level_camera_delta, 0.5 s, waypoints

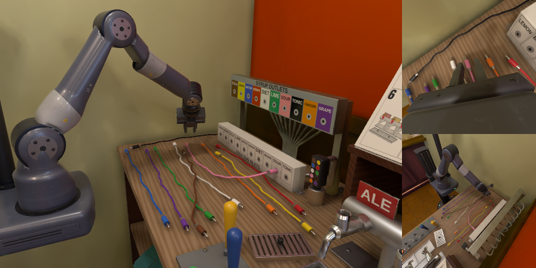R -45 368 1144, -6 79 61, 99 -1 11, 26. Base. Camera 1335, 0 32 95, 100 0 0

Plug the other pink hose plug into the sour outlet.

R483522527501492500501 B500500500
